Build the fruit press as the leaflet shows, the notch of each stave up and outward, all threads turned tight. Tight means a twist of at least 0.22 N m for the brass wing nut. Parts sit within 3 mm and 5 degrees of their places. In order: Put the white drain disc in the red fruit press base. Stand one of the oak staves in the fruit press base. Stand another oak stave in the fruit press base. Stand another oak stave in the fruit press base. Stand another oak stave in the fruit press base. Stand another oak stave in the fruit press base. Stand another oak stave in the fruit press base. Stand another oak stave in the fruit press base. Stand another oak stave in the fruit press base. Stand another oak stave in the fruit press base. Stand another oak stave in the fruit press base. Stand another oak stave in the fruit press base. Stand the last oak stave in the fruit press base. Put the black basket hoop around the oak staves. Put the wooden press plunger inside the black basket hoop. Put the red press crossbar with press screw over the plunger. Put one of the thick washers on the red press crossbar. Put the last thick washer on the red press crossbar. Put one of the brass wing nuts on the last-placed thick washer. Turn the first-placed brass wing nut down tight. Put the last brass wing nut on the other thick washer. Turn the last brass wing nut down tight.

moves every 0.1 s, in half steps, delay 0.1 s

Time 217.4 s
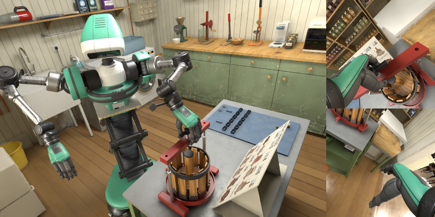C530 R373668419500600500566500425096t515488623i521605625m504606625r488607622l472604602e302570479 L512631408500600500428500569030t515477624i521432625m504432626r487432622l472434609e519581508

hold
hold
hold
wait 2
L496490504
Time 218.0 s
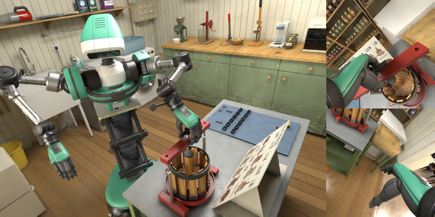C530 R373668419500600500566500425096t515488623i521605625m504606625r488607622l472604602e302570479 L512631408500600500428500569030t515477624i521432625m504432626r487432622l472434609e519581508

hold
L498490504
hold
Lm500509496
L498492502
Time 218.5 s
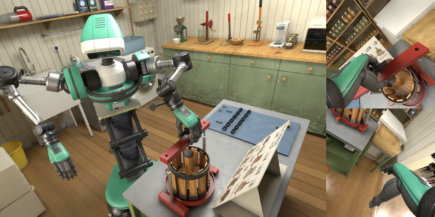C530 R373668419500600500566500425096t515488623i521605625m504606625r488607622l472604602e302570479 L512631408500600500428500569030t515477624i521432625m504432625r487432622l472434609e519581508

L500498502502500498500
L500506500506498498500
L500508500
L500502500
L500500502
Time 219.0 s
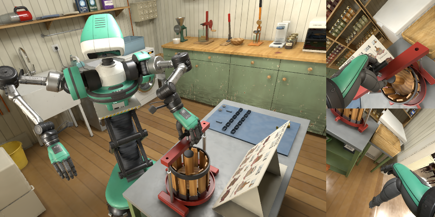C530 R373668419500600500566500425096t515488623i521605625m504606625r488607622l472604602e302570479 L512633408501600503427499569030t515477624i521432625m504432625r487432622l472434609e518582507

L500500504
L498502504
L498504502
L498504502
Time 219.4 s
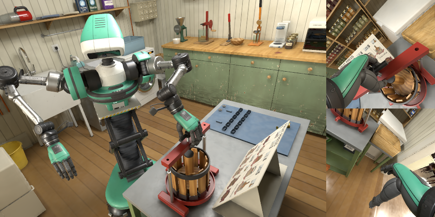C530 R373668419500600500566500425096t515488623i521605625m504606625r488607622l472604602e302570479 L512635408501600503427499568030t515477624i521432625m504432625r487432622l472434609e519583507

L500502502
hold
hold
L498490502
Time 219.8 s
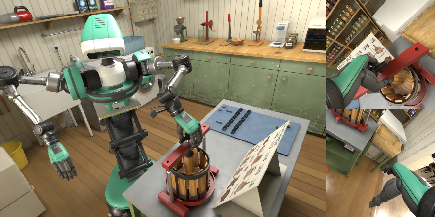C530 R373668419500600500566500425096t515488623i521605625m504606625r488607622l472604602e302570479 L513637408501600503427499568030t515477624i521432625m504432625r487432622l472434609e519584507

hold
L498492502
L498504500
L498516500
L498522502
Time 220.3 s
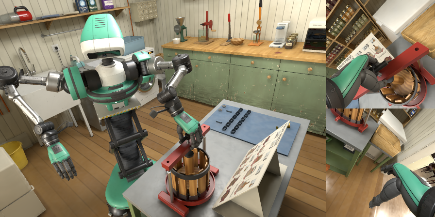C530 R373668419500600500566500425096t515488623i521605625m504606625r488607622l472604602e302570479 L512639408501600502427499568030t515477624i521432625m504432625r487432622l472434609e519585506

L498522502
L500516502e498504494
L498516502t499475492i500514496m500508497e498502496
L498506502t500490498i500505499m500503499r500502500
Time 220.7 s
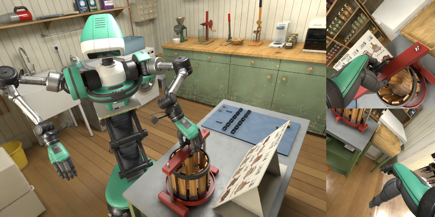C530 R373668419500600500566500425096t515488623i521605625m504606625r488607622l472604602e302570479 L512644408501600503427499568030t515477624i521432625m504432625r487432622l472434609e519586506

Lt500501500i500499500m500499500r500499500l500499500
Lt500501500i500499500m500499500l500498500
Lt500501500i500498500m500498500r500498500l500497500
Lt500501500i500498500m500498500r500497500l500497500
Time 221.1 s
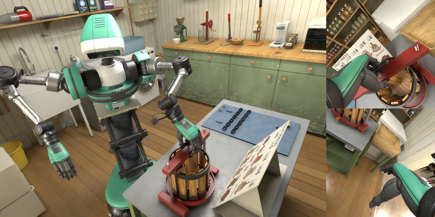C530 R373668419500600500566500425096t515488623i521605625m504606625r488607622l472604602e302570479 L512645408501600502427499568034t515479624i521430626m504430626r487431622l472433609e519586506

Lt500504500i500495500m500495500r500494500l500494500
Lt500509500i500490500m500490500r500490500l500488500
Lt500507500i500492500m500492500l501490500
Ll500493500
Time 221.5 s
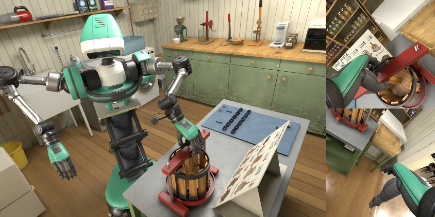C530 R373668419500600500566500425096t515488623i521605625m504606625r488607622l472604602e302570479 L512645408501600502427499568048t515485625i521422626m504422626r487422622l472423609e519586506

L500500500l500496500
hold
Lt500499500
hold
L500496500
L500474500
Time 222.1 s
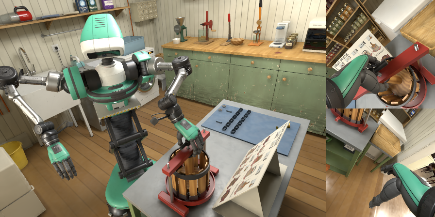C530 R373668419500600500566500425096t515488623i521605625m504606625r488607622l472604602e302570479 L512645408501600502427499568052t515487624i521420626m504420626r487420622l473418609e519586506

L498444502
L498422502
L498412502e492462500
L500414500e490462502
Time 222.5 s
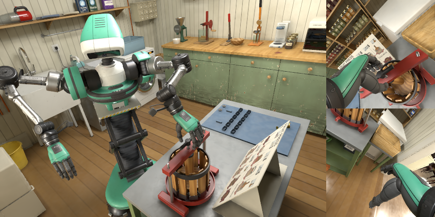C530 R373668419500600500566500425096t515488623i521605625m504606625r488607622l472604602e302570479 L512633408501600502427499568052t515486624i521420626m504420626r487420622l473418609e519583506

L498420500e488468498
L498450500
L500482502
hold
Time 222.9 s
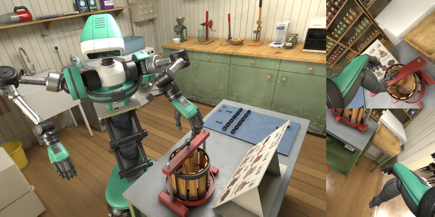C530 R373668419500600500566500425096t515488623i521605625m504606625r488607622l472604602e302570479 L512620408501600503427499568052t515486624i521420626m504420626r487420622l473418609e517577507

hold
hold
hold
L500502498
hold
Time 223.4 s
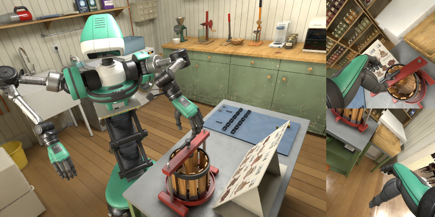C530 R373668419500600500566500425096t515488623i521605625m504606625r488607622l472604602e302570479 L512620408501600502427499568052t515486624i521420626m504420626r487420622l473418609e517577507

L500502498
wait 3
Lt500501500i500499500
Lt500506501i501493501m500496500r500504498l500501500
Lt500514501i502485501m501488501r501520489l502514499
